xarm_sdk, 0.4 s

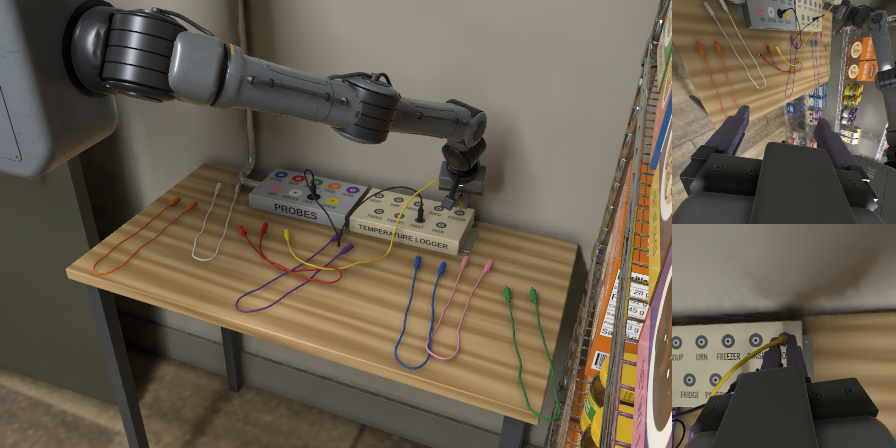R 639 -574 81, 49 6 -87, 12 -99 0, 12. L 350 144 372, 3 -73 -68, -32 -65 69, 94. Base. Camera -647 -811 844, 77 33 -54, 39 -92 0
right.set_servo_cartesian([639.4, -574.5, 81.0, -179.9, -29.8, 6.8])
right.set_gripper_position(105)
left.set_servo_cartesian([350.3, 144.5, 372.3, 134.8, -14.6, -12.0])
left.set_gripper_position(850)
base.move(0.0, 0.0, 0.0)

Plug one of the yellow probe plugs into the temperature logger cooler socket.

right.set_servo_cartesian([639.2, -573.8, 71.8, -179.9, -29.8, 6.8])
right.set_gripper_position(8)
left.set_servo_cartesian([350.4, 144.6, 372.6, 134.9, -14.6, -12.0])
base.move(0.0, -0.1, 0.0)
